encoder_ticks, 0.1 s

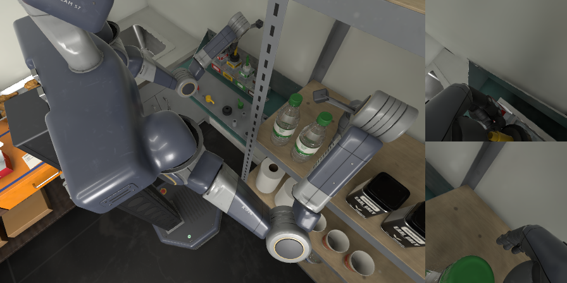R joints 63 70 -42 94 70 -99 -7, 494 -356 1230, 0 0 -100, 94 34 0, 96, tips 15 -12 123, 21 106 124, 4 106 125, -13 107 122, -28 104 102. L joints -8 47 5 68 -40 -103 67, 593 265 1049, 0 -1 -100, -26 -97 1, 0, tips 15 -54 118, 23 -58 123, 5 -58 123, -9 -40 63, -21 -39 57. Torso joints 716. Base. Camera 60 -431 1744, 23 43 -87, 82 -57 -7
2764,2839,1571,3115,2841,917,1974,96,15,-12,123,21,106,124,4,106,125,-13,107,122,-28,104,102,1951,2577,2103,2824,1590,878,2806,0,15,-54,118,23,-58,123,5,-58,123,-9,-40,63,-21,-39,57,716,0,0,2048

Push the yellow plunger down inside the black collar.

2766,2838,1571,3117,2841,917,1974,96,15,-12,123,21,106,124,4,106,125,-13,107,122,-28,104,102,1953,2578,2102,2823,1586,875,2805,0,17,-59,115,22,-52,122,6,-52,121,-9,-40,61,-20,-40,55,716,0,0,2048
